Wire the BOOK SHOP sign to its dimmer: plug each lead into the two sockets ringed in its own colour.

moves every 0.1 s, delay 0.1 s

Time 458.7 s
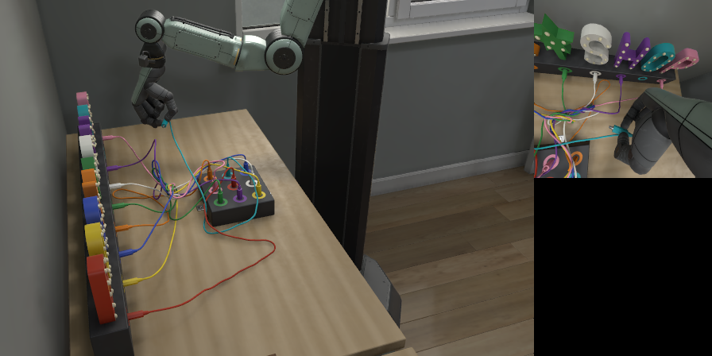C533 R438667574551584482421554528000t521542629i524567631m508554575r486552567e518619581

R483508514502517505500t501510496i502489493
R484509514501517505500t501509496
R484510514501517506500t501511495i503488492
R484511513501517506500t501513494i503486491
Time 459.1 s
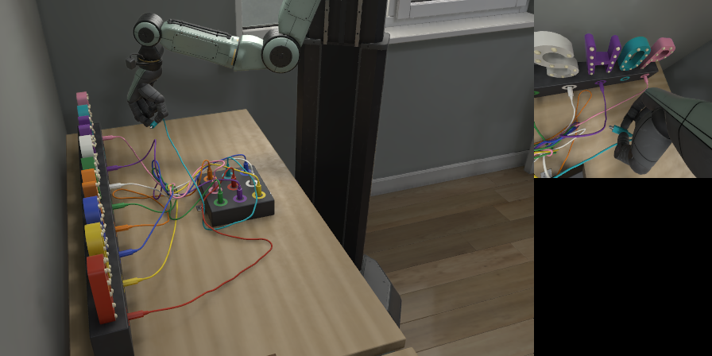C533 R430671580539588472428548549000t521542629i524567631m508554575r486552567e517618583

R484511513501517506500t502515493i503484490
R485512513501517505500t502516492i501483489
R485513512501517506500t503518491i502482488
R484513512501517506500
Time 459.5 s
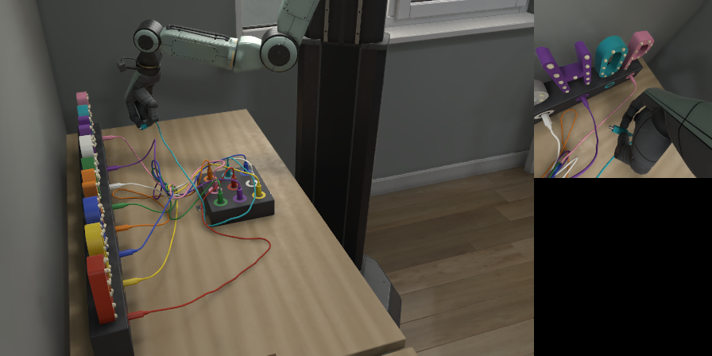C533 R422676586524590464440543567000t520542629i526567631m508554575r486552567e516618584

R485513511500516506500
R485513511500516507500i503482487
R485515510500517507500
R485515509500517507500
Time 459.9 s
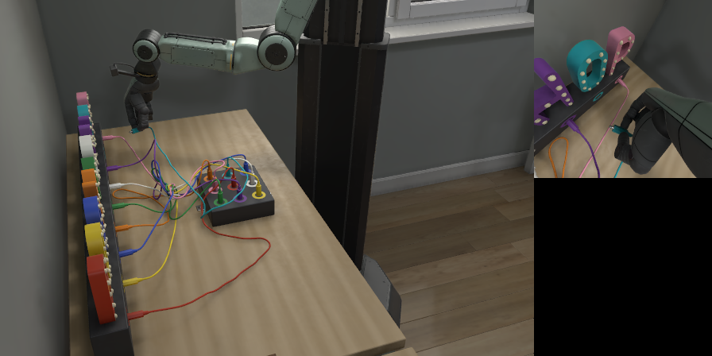C533 R414682591506592461455538581000t520542628i525567631m508554575r486552567e514618584

R485517509500516506500
R482523507500511505500
R479529505500506503500
R480529503501503502500
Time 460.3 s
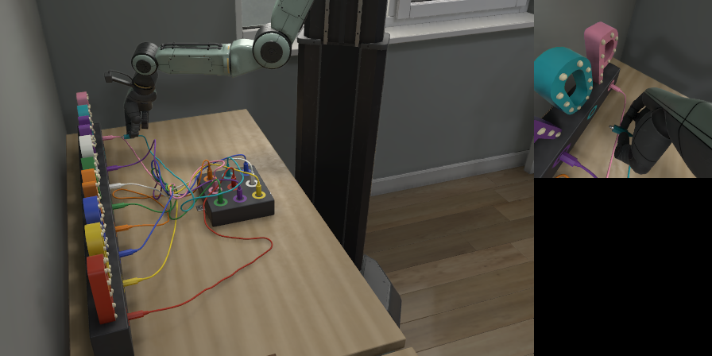C533 R406690595489591460471535589000t520542628i525567631m508554575r486552567e510616585

R481523500
R484514497
R488506497
R494502498500500500500
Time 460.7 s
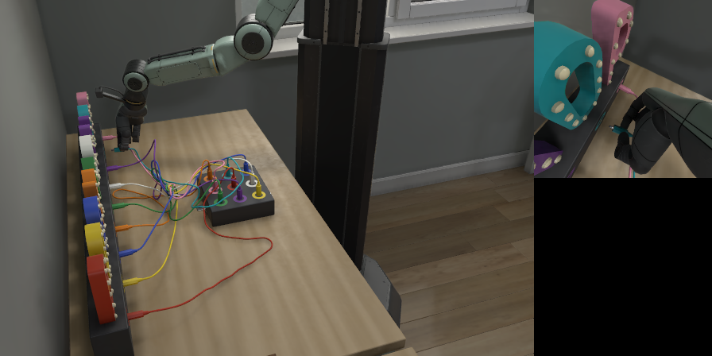C533 R398701595487591461473535590000t520542628i525567631m508554575r486552567e499610585

R497500499t503516493i503483489
R499500499t502511495i502487491m500500499
Rt502508497i502491494r500501499
hold
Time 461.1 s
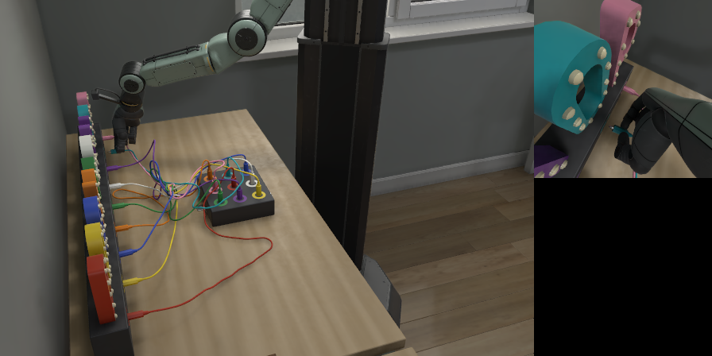C533 R396701595487591461473535590000t520542629i525567631m508554575r486552567e496608585

Ri501491494r499500500
Rm500500501r500499501
hold
hold
